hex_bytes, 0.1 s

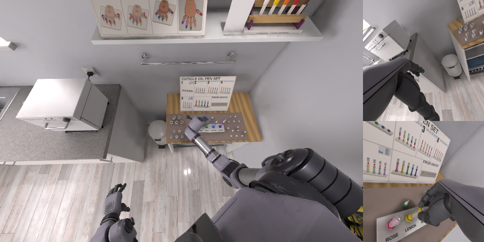R 149 842 352, -1 100 0, 70 0 72, 10, tips 12 34 124, 21 57 125, 5 61 125, -12 42 56, -28 39 51. L -291 731 -113, 0 100 0, 41 0 -91, 96, tips 15 12 123, 26 -105 124, 5 -106 125, -16 -106 122, -40 -102 103. Base. Camera 960, 0 92 40, 100 0 0

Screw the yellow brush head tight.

8008008007F88088EBFFF800800800800800800800800800800800800800800800800800800800800800000800800800800800800800800800800800800800800800800800800
